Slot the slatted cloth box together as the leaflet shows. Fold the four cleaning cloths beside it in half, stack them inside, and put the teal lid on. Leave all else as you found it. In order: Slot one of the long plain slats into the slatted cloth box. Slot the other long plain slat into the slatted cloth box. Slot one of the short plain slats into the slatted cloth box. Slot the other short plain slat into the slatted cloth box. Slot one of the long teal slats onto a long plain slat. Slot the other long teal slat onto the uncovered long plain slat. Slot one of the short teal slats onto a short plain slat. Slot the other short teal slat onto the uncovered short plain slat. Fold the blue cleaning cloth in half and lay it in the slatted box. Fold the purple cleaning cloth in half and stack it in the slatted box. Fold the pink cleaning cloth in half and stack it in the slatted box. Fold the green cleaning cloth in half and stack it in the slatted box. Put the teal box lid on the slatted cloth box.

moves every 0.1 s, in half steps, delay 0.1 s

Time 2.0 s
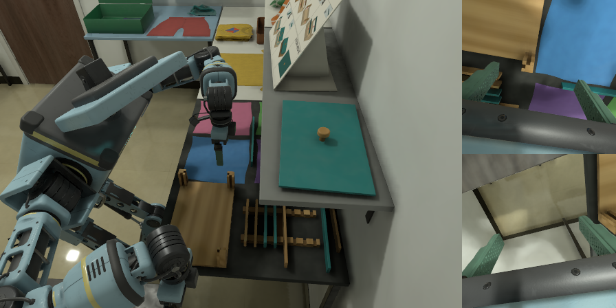C544 R464693327501600500515499599110e393650301 L487687445500600499514501599110e475643521

hold
R500500500498498499500 L500500500500502500500
R502498501497494497500 L499500502498504499500
R502496501497488495500 L497500503498506499500
R503494503494484492500 L495502503497510500500
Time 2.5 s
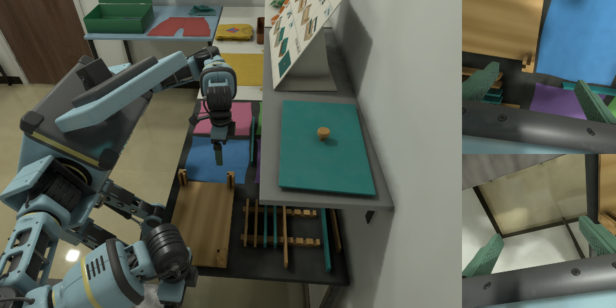C544 R464693327502600499512501599110e393650301 L487687445500600499516501599110e475643522

R504494501491480489500 L495502503496512499500
R504492501489478488500 L493502505494514498500
R506492502489476488500 L493502505494514498500
R506492502489474488500 L493502505497516497500
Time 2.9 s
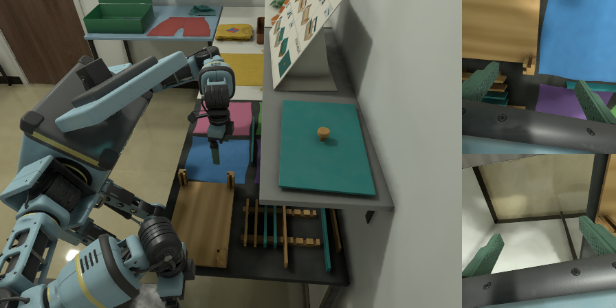C544 R465691328511599493496508600110e391650300 L485687446501600495526504596110e475644524

R506492502489474488500 L495500506497516497500
R505492504491476486500 L493500505496514499500
R505492504491476486500 L493502505496514499500
R505492504489474488500 L493502505496516499500
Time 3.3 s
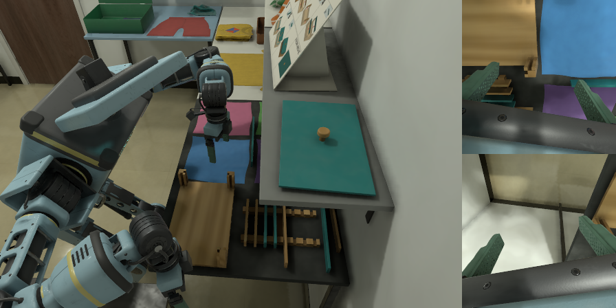C544 R466689328523597488478517596110e388652300 L484687447502600492537507593110e475645527

R505492504489474488500 L493502505494516498500
R506492505489476488500 L493502505494514498500
R506492505489476488500 L493500505496514499500
R505492504489474488500 L493500505496516499500
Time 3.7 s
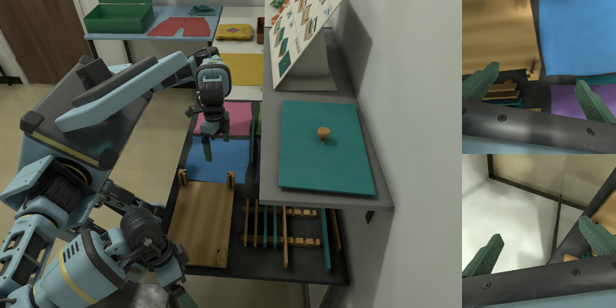C544 R467687329534593486462528588110e385653299 L482688448502599488548510587110e474647530

R505490504491474486500 L493502505496516499500
R506490505491474486500 L493502505494514498500
R506490505489476488500 L493502505495514496500
R506490505489476488500 L493502505497516497500
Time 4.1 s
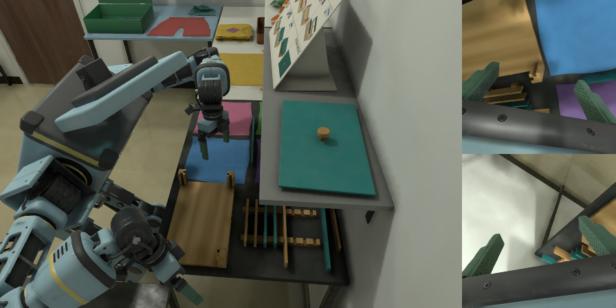C544 R468685330546588486449539577110e381655299 L481688449502599484558512581110e473649533

R506492505489474488500 L493502505496516499500
R506492505489474488500 L493502505496516499500
R505490507491476486500 L493500505496514499500e495500514
R505490507491476486500 L493500505494514498500
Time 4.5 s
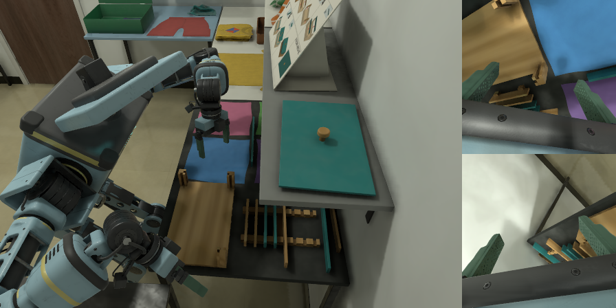C544 R470683332556582489440550562110e377657299 L479688450502598480567513573110e473651536

R503490505489474488500 L493502505494516498500
R505490507489474488500 L493502505496516499500
R505492507491476489500 L493500505496514499500
R505492507491476489500 L492502503496514499500
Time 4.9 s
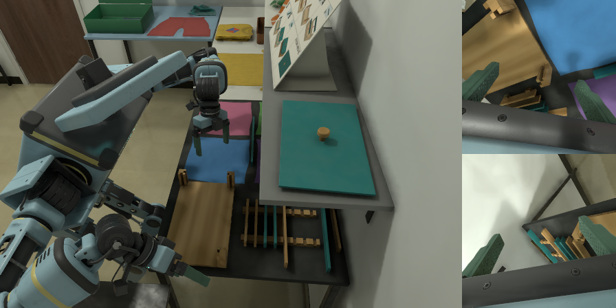C544 R471681333566575494435561545110e372660299 L478689451501597476576515564110e472652539

R505490507491474486500 L492502506497516497500
R503490508491474486500 L493502505495516496500
R502490507489476488500 L493500505494514498500
R503490508489476488500 L493500505496514499500
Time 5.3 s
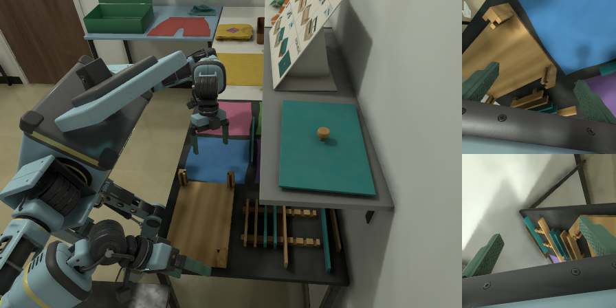C544 R471679335573568502434570527110e367662299 L476689452500596473583515554110e471654542

R503490508491474486500 L493502505496516499500
R503490508491474486500 L492502503496516499500
R503490508489474488500 L490502505496516499500
R503490508489474488500 L492502506494516498500
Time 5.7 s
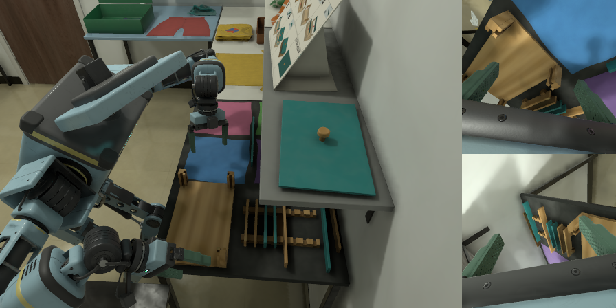C544 R472676336578562511437578508110e363664300 L474689453497595469589516543110e470656545

R502490507492478488500 L493502505496514499500
R502492507491480489500 L493500505497512497500
R500494506492482491500 L495500503497510497500
R502496504495488493500 L496500502497506500500
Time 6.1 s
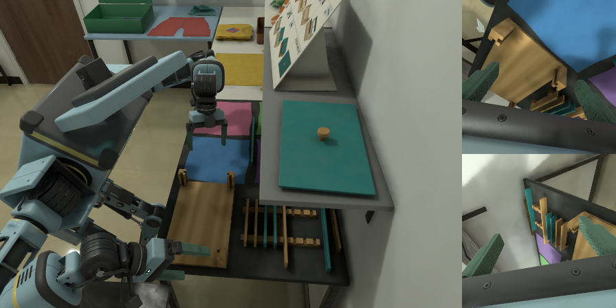C544 R473674338580556520444583492110e360665300 L473689454496594467593516533110e468657547

R502498501497494497500 L499500502499504502500
L500500500500502500500
hold
L500500500
R499500502500500500497
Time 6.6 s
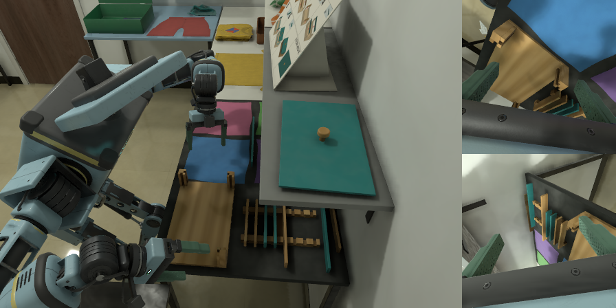C544 R473674338581555522447584488110e360666300 L472689454495594466594516531110e468658548

R500502503500500503500
R500506506499502507493
R499512510499504513500
R497516516498506517491
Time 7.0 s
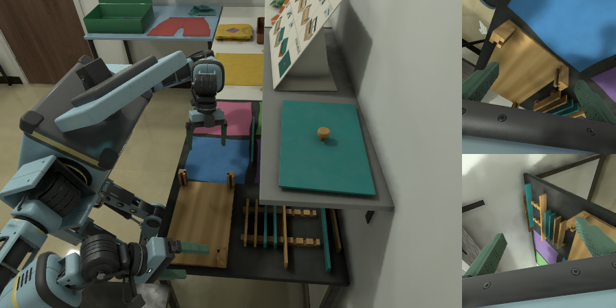C544 R473674339579557522444582489100e361665300 L472689455495594466594516531110e468658548

R496518520497508521500
R496522523496508526490
R497524524496508529500
R496524526496510529491
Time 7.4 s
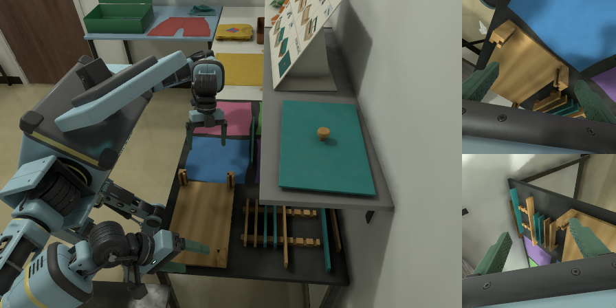C544 R472679343570569517431572491081e369661299 L472689455495594466594516531110e468658548

R496522526498510527500
R496522526498510527491
R495522524496508529500
R495522524496508529490
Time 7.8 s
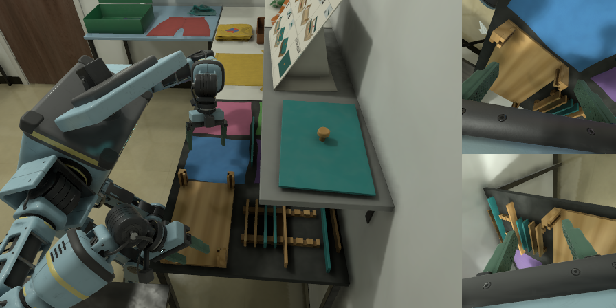C544 R471684349555583511417556495063e381656299 L472689455495594466594516531110e468658548

R495522524496510529500
R496520526498510527491
R495520527498508527500
R493520526496508529491e552474516
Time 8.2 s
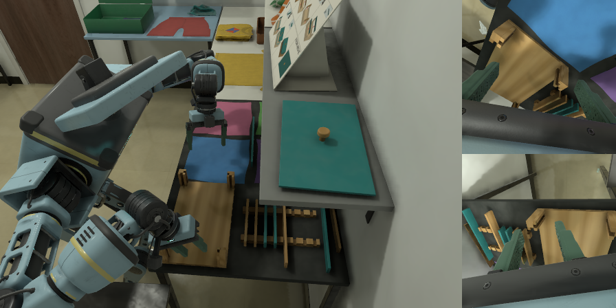C544 R470688354536593506407536500044e395651301 L472689455495594466594516531110e468658548

R493520526496510529500 Le499492502
R495518524498510527493
R495518524499508526500
R494516522497506524496
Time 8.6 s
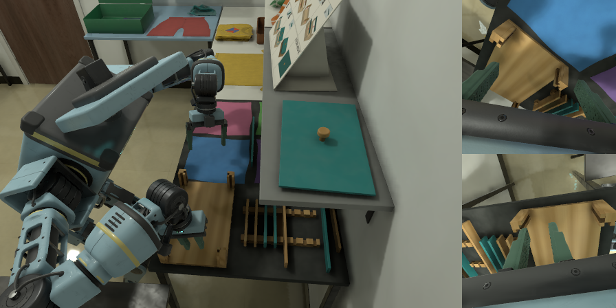C544 R469693360516599502401516506028e407646305 L472689455495594466594516531110e468657548

R496512517497506519500
R497510513499504513500
R499506507499502507500
hold
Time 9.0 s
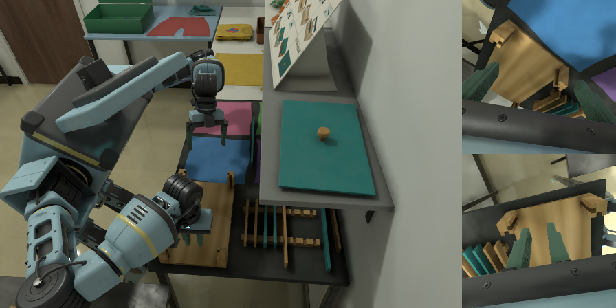C544 R468696364501600500401501511024e414645309 L472689455495594466594516531110e468657548

hold
R502500501
R508502507
R518508516
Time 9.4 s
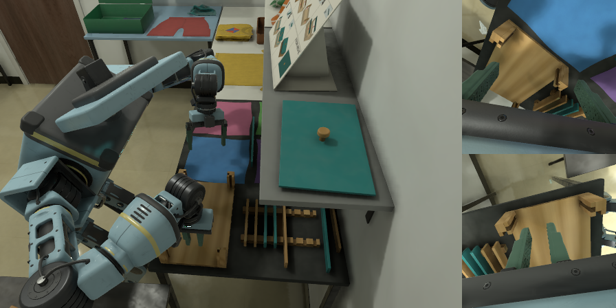C544 R468696365500600500401500511024e415645310 L472689455495594466594516531110e468657548

R530514526
R541518533502500501500
R548520539
R554524547
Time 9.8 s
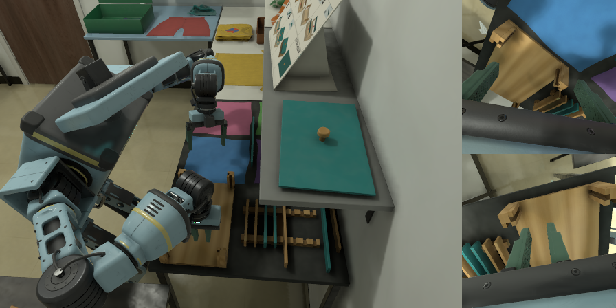C544 R474699370500600500401500511024e422645314 L472689455495594466594516531110e468657548

R557526550e559498548
R557526547501500498497
R557524544501500498497
R557528541
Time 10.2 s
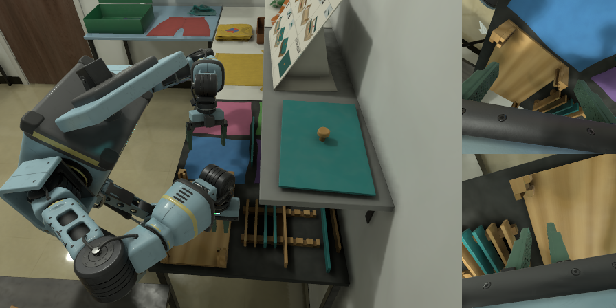C544 R487704380499600501401499511024e435646324 L472689455495594466594516531110e468657548

R559534538
R560536531
R566530525
R569520521e536512556
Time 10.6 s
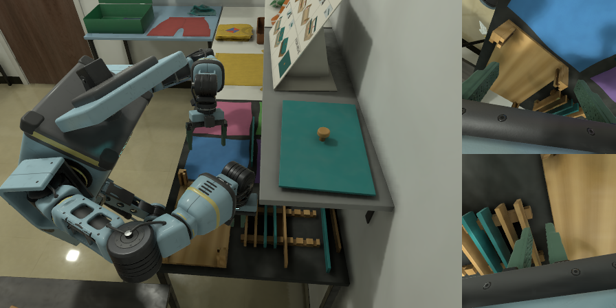C544 R500711388499600501401499511021e445650335 L472689455495594466594516531110e468657548

R571512519e534510559
R573504516e533512563
R569502515e529512565
R560500513e523506562
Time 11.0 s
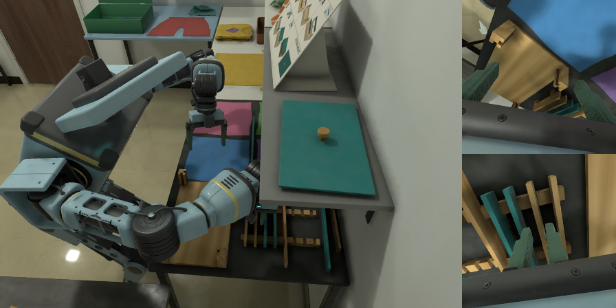C544 R516715392499600501401499511021e453653349 L472690455495594466594516531110e468657548

R545500510e518510550
R530500505e511506536
R516500500e505504518
Re502500504
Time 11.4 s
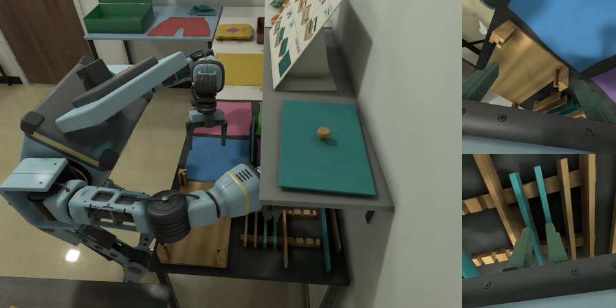C544 R526715394499600501401499511021e458655360 L472689455495594466594516531110e468657548

R500502500
hold
hold
R504500501
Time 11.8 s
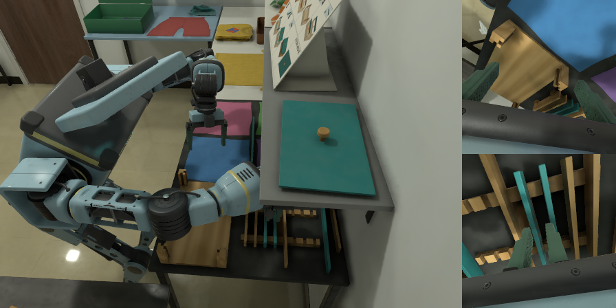C544 R527714394500600500401500511021e458655361 L472689455495594466594516531110e468657548

R510502501
R517502502
R521502503
R527502502
